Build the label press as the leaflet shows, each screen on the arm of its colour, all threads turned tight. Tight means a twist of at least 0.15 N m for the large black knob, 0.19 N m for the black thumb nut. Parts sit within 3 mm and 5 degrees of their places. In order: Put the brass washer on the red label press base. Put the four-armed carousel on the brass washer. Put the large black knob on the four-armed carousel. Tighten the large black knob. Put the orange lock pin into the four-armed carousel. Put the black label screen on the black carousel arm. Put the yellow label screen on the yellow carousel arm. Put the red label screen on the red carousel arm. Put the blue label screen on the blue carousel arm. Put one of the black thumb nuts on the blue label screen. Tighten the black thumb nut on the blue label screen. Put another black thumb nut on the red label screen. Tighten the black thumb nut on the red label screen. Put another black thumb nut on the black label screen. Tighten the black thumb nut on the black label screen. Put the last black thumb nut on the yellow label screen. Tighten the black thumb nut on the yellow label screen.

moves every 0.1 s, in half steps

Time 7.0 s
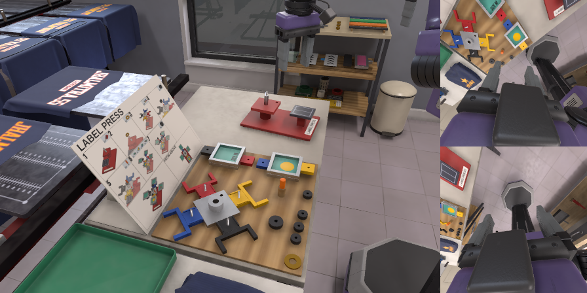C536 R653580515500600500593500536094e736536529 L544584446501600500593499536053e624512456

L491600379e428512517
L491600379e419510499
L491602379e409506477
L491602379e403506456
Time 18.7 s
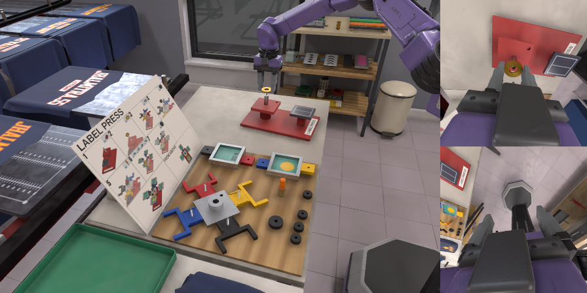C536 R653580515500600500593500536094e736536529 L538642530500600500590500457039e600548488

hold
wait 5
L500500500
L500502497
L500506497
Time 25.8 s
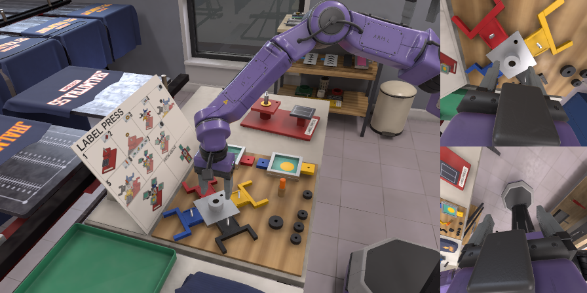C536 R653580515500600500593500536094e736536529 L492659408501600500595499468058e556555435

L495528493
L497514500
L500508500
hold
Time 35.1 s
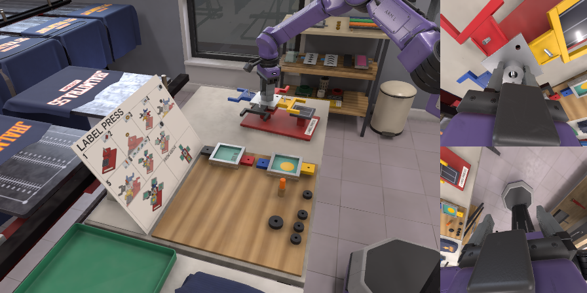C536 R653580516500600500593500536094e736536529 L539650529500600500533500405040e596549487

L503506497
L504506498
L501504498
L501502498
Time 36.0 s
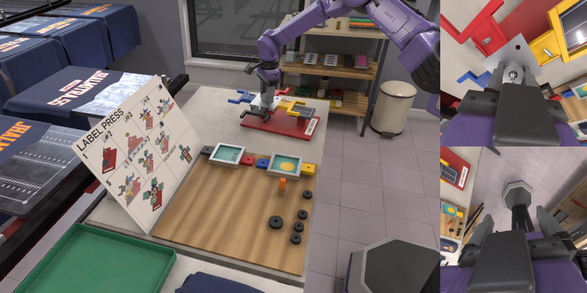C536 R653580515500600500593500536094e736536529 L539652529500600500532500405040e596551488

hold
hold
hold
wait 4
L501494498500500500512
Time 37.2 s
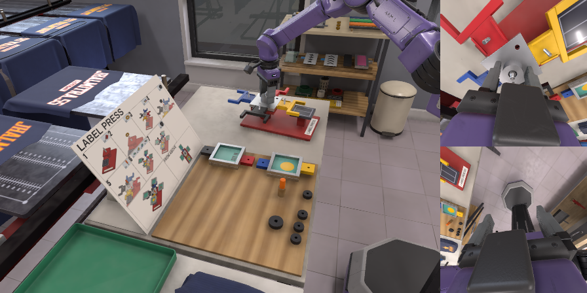C536 R654580515500600500593500536094e736536529 L539651529500600500533500405052e595551487

L501460498
L503432497
L500422469500492500500
L496432428500480500500e523432467
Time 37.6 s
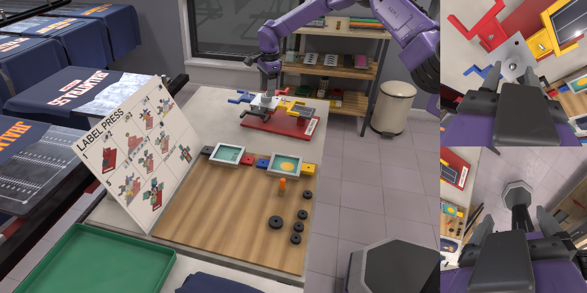C536 R653580515500600500593500536094e736536529 L539642528500600500533500406052e597544485

L493456386500468500500e523432461
L491478360500458500500e518438460
L490494349500452500500e510446458
L490500343498448499500e503454460
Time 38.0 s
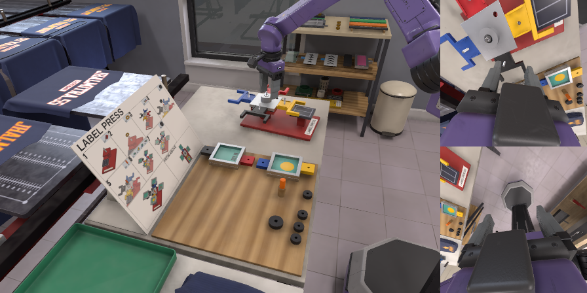C536 R653580515500600500593500536094e736536529 L538636507500600501553501415052e600533478

L491504345498444499500
L491504345498442499500
L491508345497438500500
L491512345499438502500e479482466
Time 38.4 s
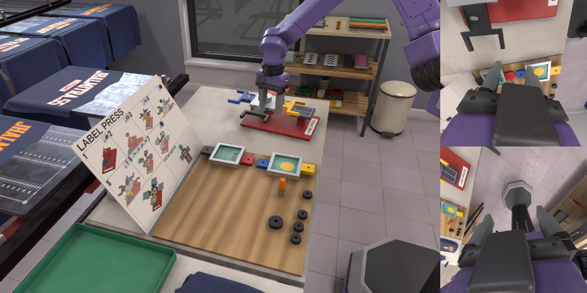C536 R654580515500600500593500536094e736536529 L536637481500600501578500438052e599527471

L490518346499436502500e471490470
L491522347500436500500e462496467
L490526349498436499500
L490530349498436499500
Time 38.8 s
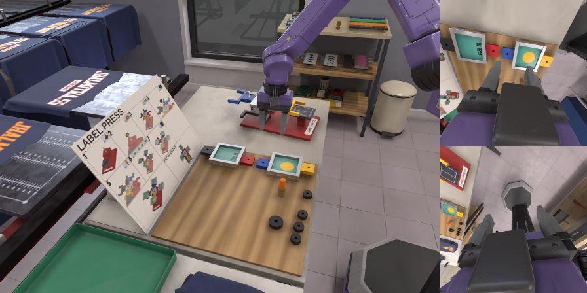C536 R654580515500600500593500536094e736536529 L535640454500600501596500471052e592525464

L490532349497436500500
L492536350497438500500e432518450
L492540350499440502500e431526446
L492542350499444502500
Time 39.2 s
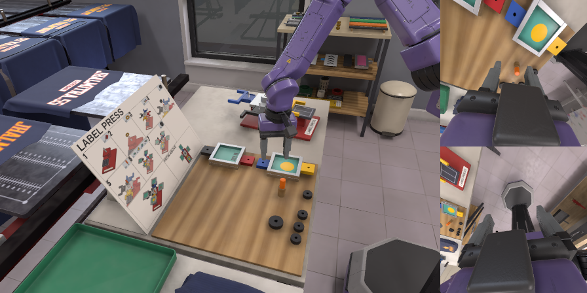C536 R653580515500600500593500536094e736536529 L533647429500600501600500508052e581528455

L490544352499446502500
L490542352498450499500
L491546363498456499500
L493552383499464502500e442550432
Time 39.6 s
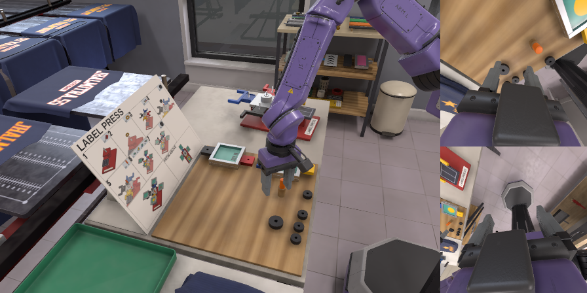C536 R653580515500600500593500536094e736536529 L532654404501600501592499538052e569534442

L495552420499476502500
L497548455499486502500
L497536482
L500524494
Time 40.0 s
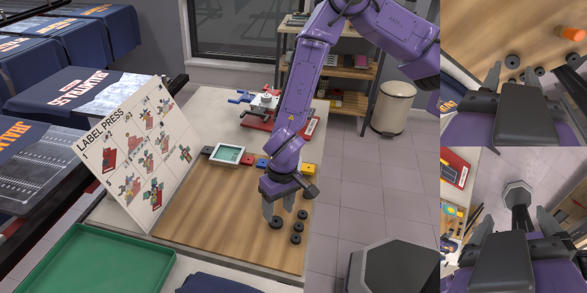C536 R653580515500600500593500536094e736536529 L531663393500600500588499548052e562541434

L498514499
L500508500
hold
hold
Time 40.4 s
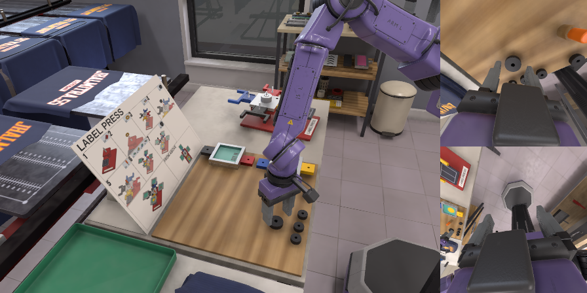C536 R653580515500600500593500536094e736536529 L531665393500600500588500548052e562543433

hold
hold
hold
L499500502
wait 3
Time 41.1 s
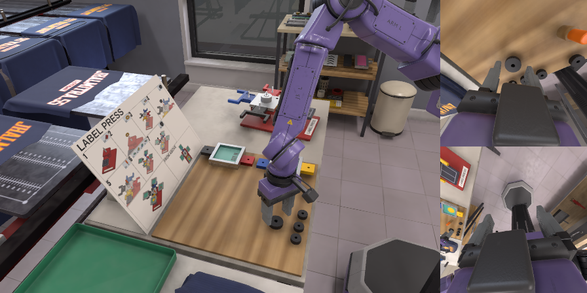C536 R653580515500600500593500536094e736536529 L531665393500600500588500548052e562543433

L500512500
L500524500
L500532500
L498530499
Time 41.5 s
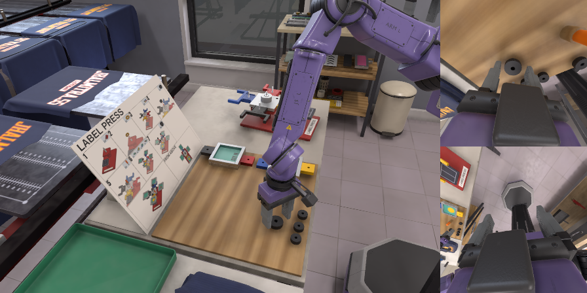C536 R653580515500600500593500536094e736536529 L531669393500600500588500548052e560545432

L498522499
L500516500
hold
hold
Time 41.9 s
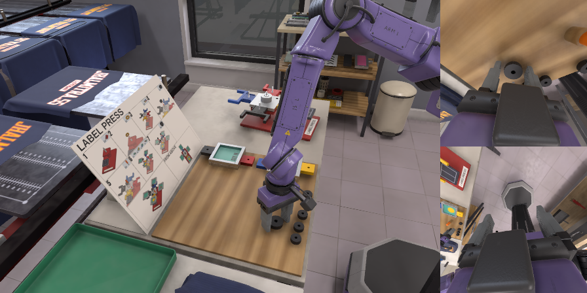C536 R653580515500600500593500536094e736536529 L531671393500600500588500548052e559547430

L500502500
hold
hold
hold
L501500498500500500492
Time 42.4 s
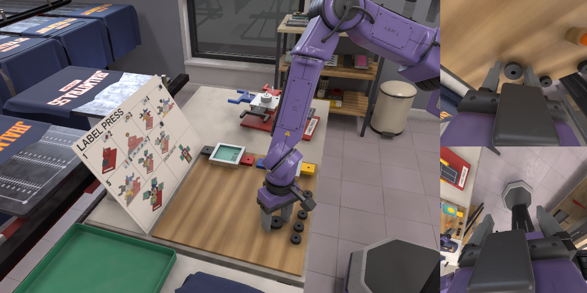C536 R653580515500600500593500536094e736536529 L531672393500600500588500548052e559547430

L503500500500500500460
L501500498500500500460
L500498500500500500490
L500498500500500500490
L500496500500500500490
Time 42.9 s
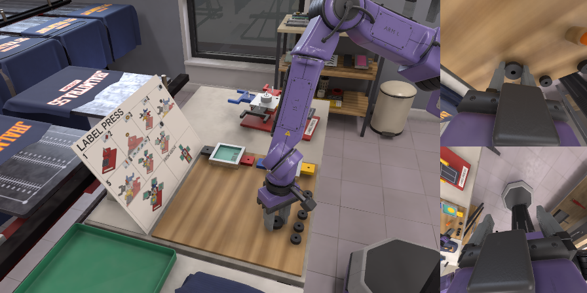C536 R653580515500600500593500536094e736536529 L531672393500600500588500548036e559547430

L502486501
L502470501500498500500
L502446510500492500500
L502426523500486500500
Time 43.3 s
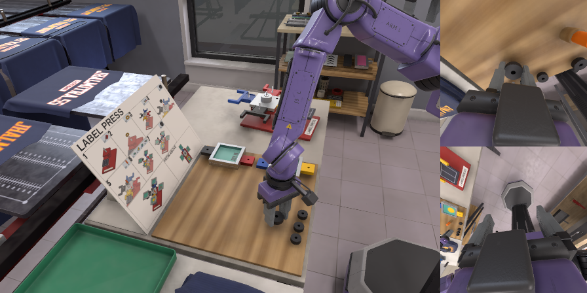C536 R653580515500600500593500536094e736536529 L531666393500600500586500550036e561544432

L504418556500476500500e544450575
L507420590500466500500
L509432621500456500500
L510442638501450498500
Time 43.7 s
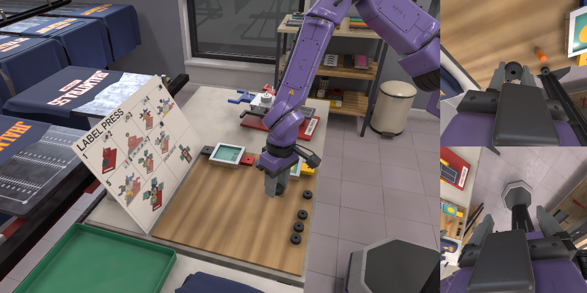C536 R653580515500600500593500536094e736536529 L532653409499600500574501567036e570535446

L510450645501446498500
L510454645501442498500e580486603
L510458645501440498500e584494599
L510460648501436498500e585500589
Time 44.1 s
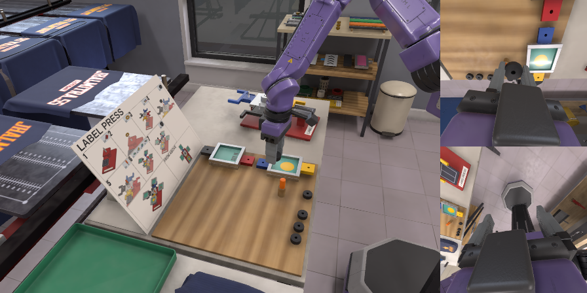C536 R653580515500600500593500536094e736536529 L533644433500600499547501588036e583532464

L510462648501436498500e585504576
L508464650503434500500e583508566
L510468648503434500500
L508472650503432500500
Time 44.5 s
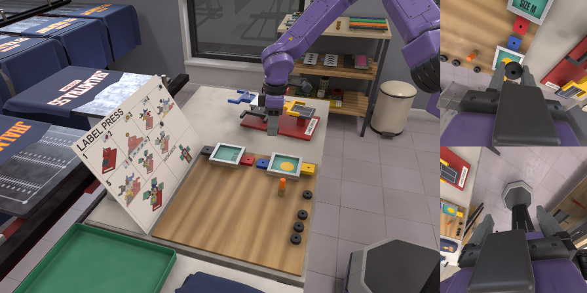C536 R654580515500600500593500536094e736536529 L535638459500600500510500599036e598533476

L510476651501434498500
L509480653501434498500e554526541
L510484654500436500500e545532539
L510488654502438501500e537534537
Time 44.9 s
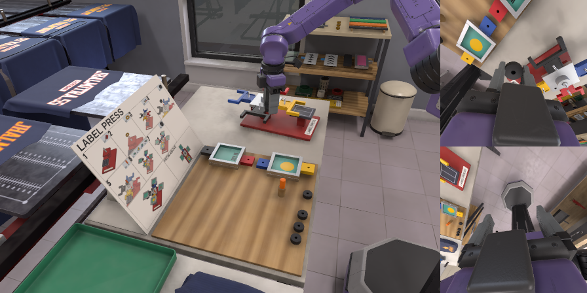C536 R653580515500600500593500536094e736536529 L536635484500600499471501596036e608537484

L510492654502440501500e524534531
L509494653503442500500e513538527
L509496653503446500500e502542525
L508496650503450500500e493544523
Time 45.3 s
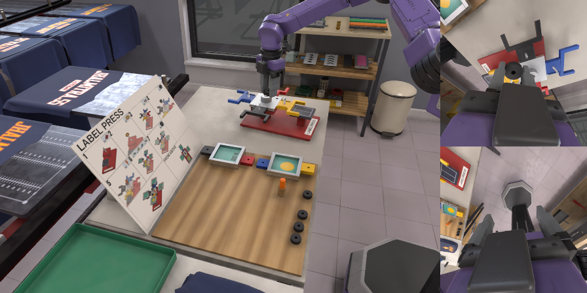C536 R654580515500600500593500536094e736536529 L538634510500600499441501581036e611543489

L507506636503458500500e487546521
L507518612502466501500
L504530572502478501500
L500534537
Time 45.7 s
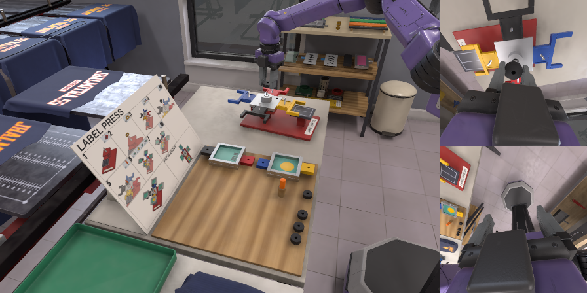C536 R654580515500600500593500536094e736536529 L539637528500600499427500569036e609551492

L498528511
L497520503
L500510500
hold
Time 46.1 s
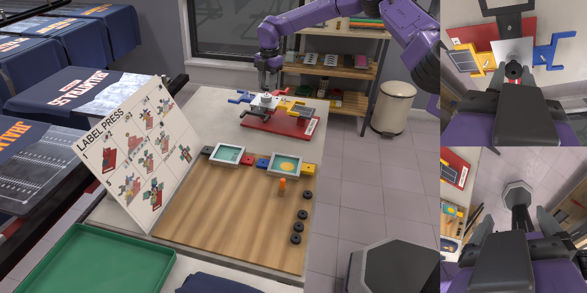C536 R653580515500600500593500536094e736536529 L538640529500600500427500568036e608554493

L500502500
hold
hold
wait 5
L501502498
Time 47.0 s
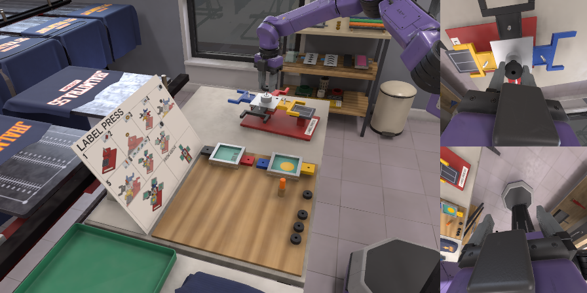C536 R653580515500600500593500536094e736536529 L538641529500600500427500568036e608554493

L501504498500484500500
L501508498500458500500
L500510500500434500500
L500512500500422500500e500514506
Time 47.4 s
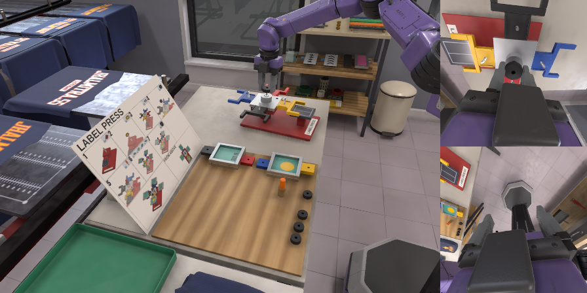C536 R654580515500600500593500536094e736536529 L539642529500600500412500547036e608554493

L500514500500418500500e502516507
L500514500500416500500e503514505
L500512500500430500500e500514506
L500512500500454500500
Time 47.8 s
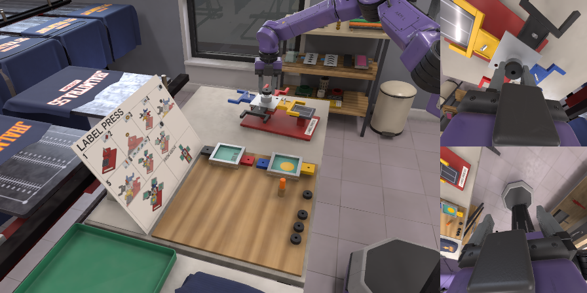C536 R653580515500600500593500536094e736536529 L538644529500600500400500503036e608557494

L500510500
hold
hold
L501506498500500500500
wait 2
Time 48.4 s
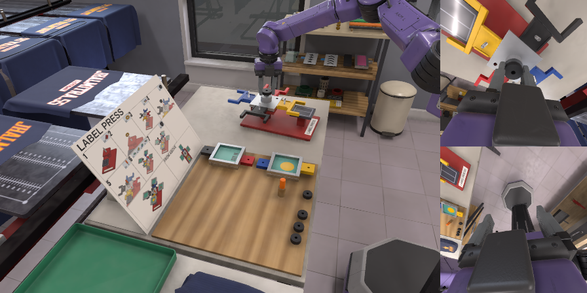C536 R654580515500600500593500536094e736536529 L538645529500600500400500498036e608558495

L501506498500526500500
L500506500500556500500
L500506500500596500500
L501506498500624500500e494494498
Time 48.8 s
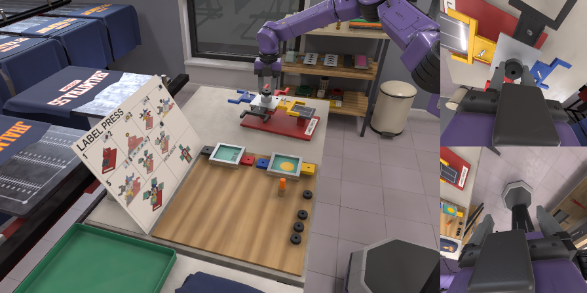C536 R654580515500600500593500536094e736536529 L538645529500600500405500532036e607557494

L501506498500640500500
L501506498500646500500e497494497
L501506498500646500500
L501506498500648500500e493496496
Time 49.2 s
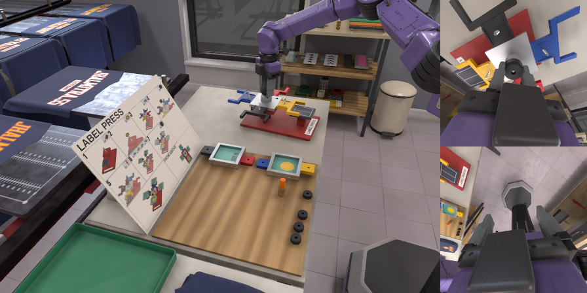C536 R654580515500600500593500536094e736536529 L538645529500600500461500592036e606556493

L501506498500648500500
L501506498500648500500
L501506498500648500500e491492495
L501506498500648500500
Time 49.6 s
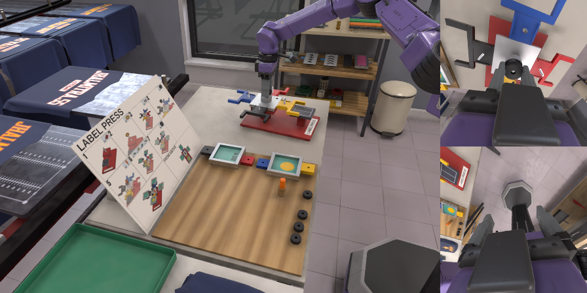C536 R654580515500600500593500536094e736536529 L538645529500600500544500590036e605554492

L501506498500648500500
L501506498500648500500e490492494
L501506498500648500500
L501506498500648500500
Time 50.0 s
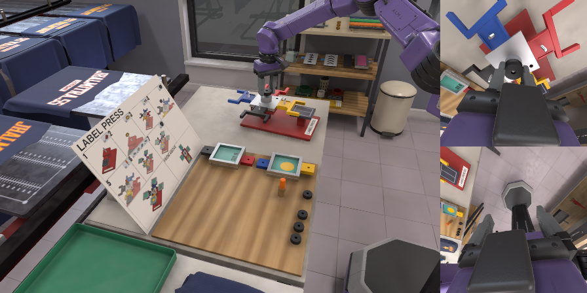C536 R654580515500600500593500536094e736536529 L538645529500600500597500525036e603552491

L500506497500646500500e485488490
L500506497500646500500
L500506497500648500500
L500506497500648500500e482488487
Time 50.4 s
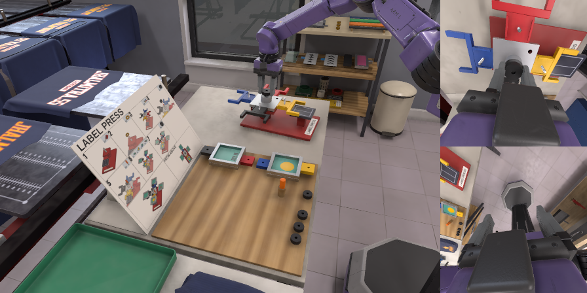C536 R654580515500600500593500536094e736536529 L538645529500600500582500443036e600550489

L500506497500648500500
L500506497500644500500
L500506497500626500500
L500506497500596500500e487494491
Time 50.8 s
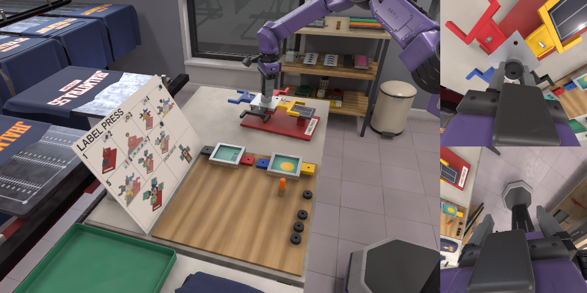C536 R654580515500600500593500536094e736536529 L539645529500600500517500401036e596547486

L500506497500536500500
L500506497500476500510
L500506497500418500500
L500504500500382500500e521514515
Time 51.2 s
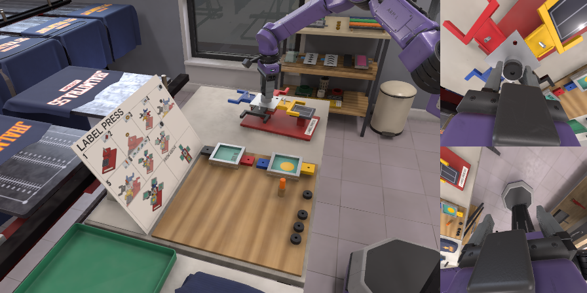C536 R653580515500600500593500536094e736536529 L538646529500600500533500405046e597548486

L500498500500362500500
L502498501500356500500
L502498501500354500500
L500500500500354500500e520514514
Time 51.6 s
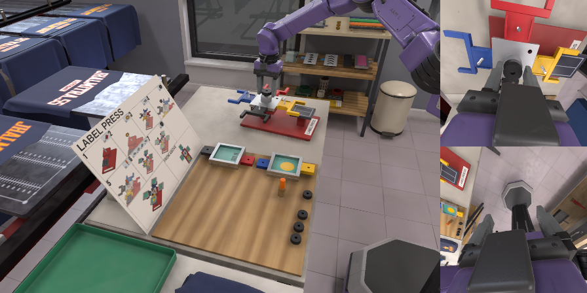C536 R654580515500600500593500536094e736536529 L539646529500600500588500452046e600550489

L498498499500352500500
L500498500500352500500
L500498500498352499500e518514510
L500498500498354499500
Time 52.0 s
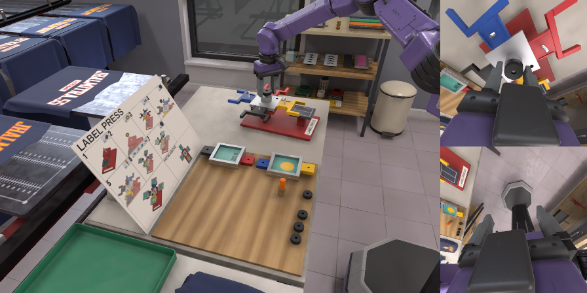C536 R653580515500600500593500536094e736536529 L538645529500600500588500547046e603552491

L500498500500354500500
L500498500500354500500e513512509
L500498500500354500500
L502498501500354500500
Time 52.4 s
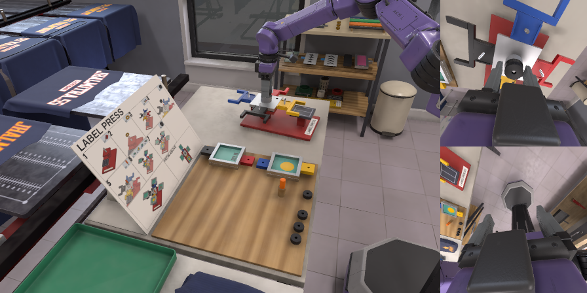C536 R653580515500600500593500536094e736536529 L538645529500600500521500598046e605554493

L502500501500352500500e510512506
L500500500500352500500
L500500500500352500500
L500500500500354500500e507508504
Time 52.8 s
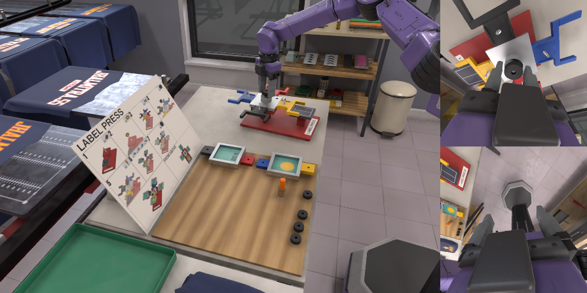C536 R654580515500600500593500536094e736536529 L538645529500600500438500579046e606556494

L500500500500354500500
L500500500500358500500
L500500500500374500500e507508504
L500500500500400500500
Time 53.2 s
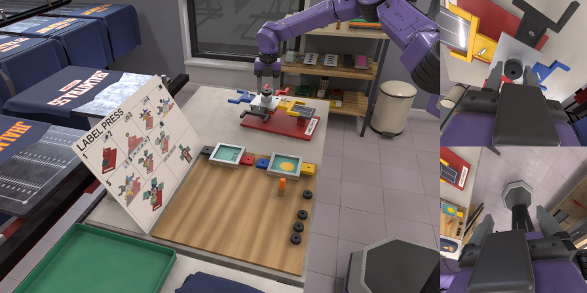C536 R653580515500600500593500536094e736536529 L538645529500600500401500510046e607557494

L501500498500438500500
hold
hold
hold
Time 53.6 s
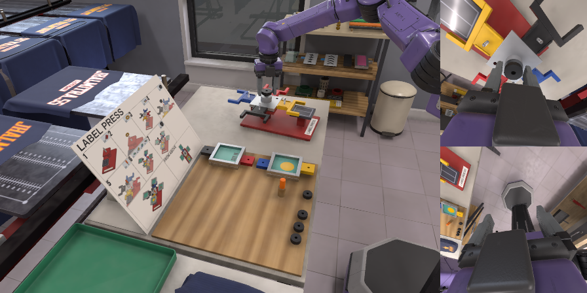C536 R653580515500600500593500536094e736536529 L539645529500600500400500491046e608558494

hold
L500500500500526500460
L500500500500556500460
L500500500500596500464e498498499
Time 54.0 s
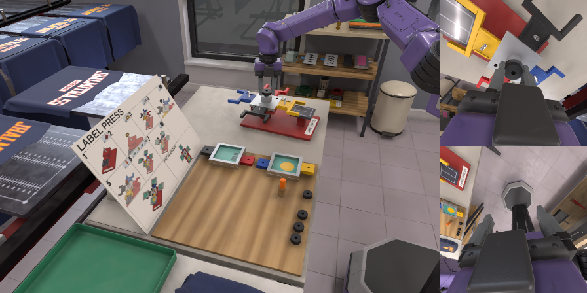C536 R653580515500600500593500536094e736536529 L538645529500600500400500509036e607557494

L500500500500624500500
L500500500500640500500
L502500501500646500500e495492496
L502500501500646500500
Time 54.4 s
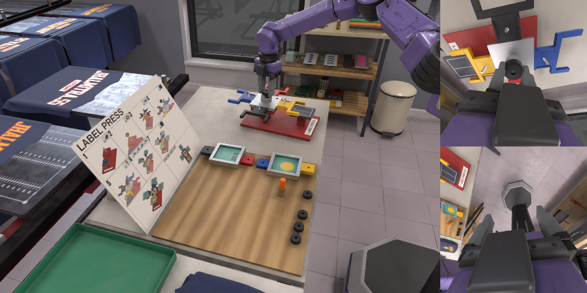C536 R653580515500600500593500536094e736536529 L538645529500600500438500579036e606556494

L503500500500648500500e497494497
L503500500500648500500
L503500500500648500500e494490495
L501500498501646498500
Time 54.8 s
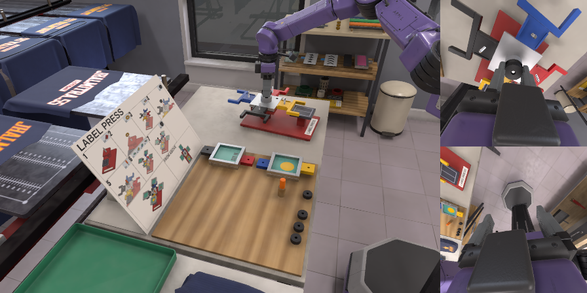C536 R653580515500600500593500536094e736536529 L538645529500600500521501598036e605555493

L503500497501646498500e492490493
L503500497501646498500
L503500497500648500500
L503500497500648500500e487486491
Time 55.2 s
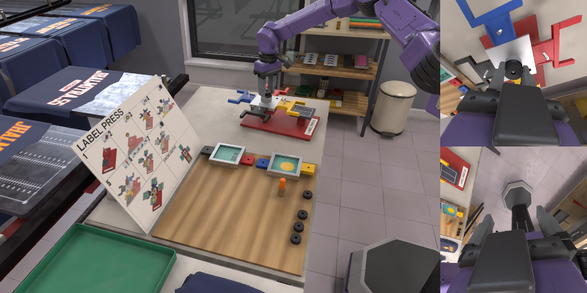C536 R653580516500600500593500536094e736536529 L538645529499600500588501547036e604553492

L503500497500648500500
L501500496498646499500e487488491
L501500496498646499500
L500500497498646499500e484488488
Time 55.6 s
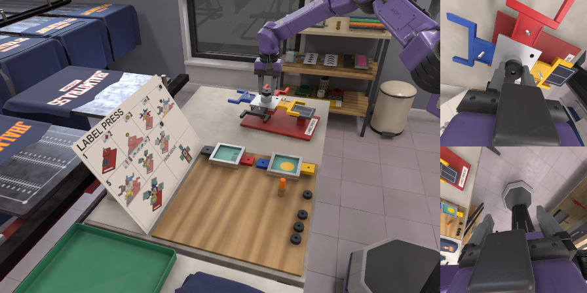C536 R654580515500600500593500536094e736536529 L539645529499600500593501463036e601551490

L500500497498648499500
L500500497498648499500e480488486
L500500497498644499500
L498500496500624500500
